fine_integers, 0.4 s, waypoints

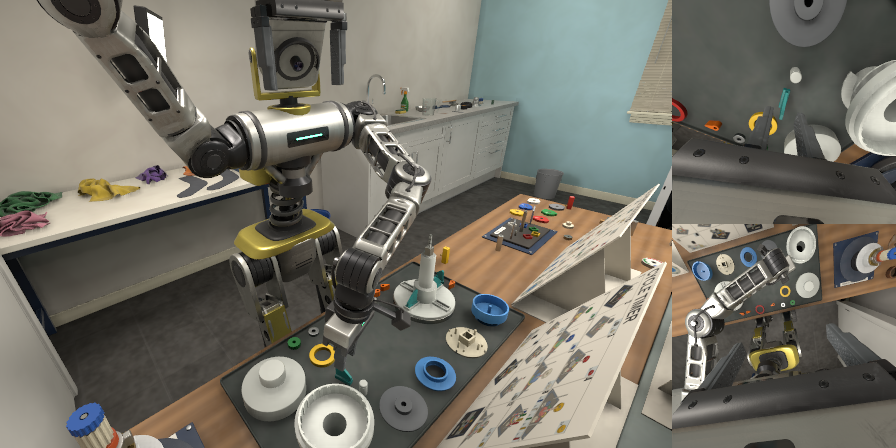R 310 -142 560, 0 0 -100, 0 -100 0, 110. L 394 -154 75, -13 -4 -99, 31 -95 0, 30. Base. Camera 728 -448 578, -69 58 -44, 66 75 -3
31024,-14228,56025,31411,0,5,11000,39351,-15411,7548,30748,4953,-2157,2981,0,0,0

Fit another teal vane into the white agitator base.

31022,-14236,56026,31413,-4,8,11000,39614,-15235,2852,30713,4479,-2037,2981,-18,-1,0
